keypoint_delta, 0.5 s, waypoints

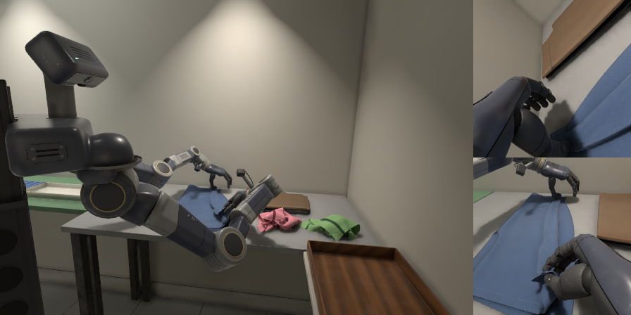R -32 420 971, -69 72 3, 5 0 100, 0, tips 15 44 122, 23 58 126, 4 57 126, -12 50 122, -28 52 109. L -74 448 1352, 18 97 18, -98 19 -3, 65, tips 15 -5 124, 21 -85 125, 4 -85 125, -13 -86 122, -27 -89 109. Base. Camera 1259, 0 21 98, 100 -2 0

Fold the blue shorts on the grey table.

R502501493499499501499499501t505530484i496478490m501488495r500500500l500500500 L521498499495502502512495503t500504500i500495500m500495500r500495500l500496499
